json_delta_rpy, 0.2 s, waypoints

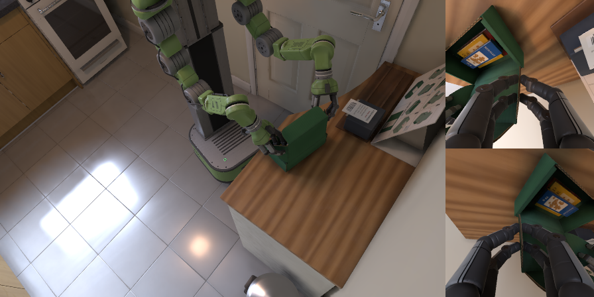R 606 -91 947, 49 30 -81, -52 85 0, 0, tips 18 -5 147, 18 8 146, -18 8 146, -18 -5 145. L 606 141 947, 50 -30 -81, 52 85 1, 0, tips 18 6 147, 18 -7 146, -18 -9 146, -18 4 146. Base. Camera 1038 -482 1962, -48 19 -85, 58 80 -14

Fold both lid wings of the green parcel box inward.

{"right": {"position": {"x": -6.2, "y": 8.1, "z": -2.6}, "rotation": {"roll": 1.4, "pitch": -3.7, "yaw": -11.3}, "thumb": {"thumb_x": 0.0, "thumb_y": 16.0, "thumb_z": -8.1}, "index": {"index_x": 0.0, "index_y": -21.7, "index_z": -11.8}, "middle": {"middle_x": 0.0, "middle_y": -22.2, "middle_z": -12.0}, "ring": {"ring_x": 0.0, "ring_y": 17.7, "ring_z": -9.4}}, "left": {"position": {"x": -5.4, "y": -7.5, "z": -3.1}, "rotation": {"roll": -1.8, "pitch": -3.6, "yaw": 11.4}, "thumb": {"thumb_x": 0.1, "thumb_y": -16.2, "thumb_z": -8.6}, "index": {"index_x": 0.0, "index_y": 23.8, "index_z": -12.6}, "middle": {"middle_x": 0.0, "middle_y": 22.2, "middle_z": -11.7}, "ring": {"ring_x": 0.0, "ring_y": -21.1, "ring_z": -12.1}}, "base": {"forward": -0.1, "left": -0.1, "turn_left": 0.0}}
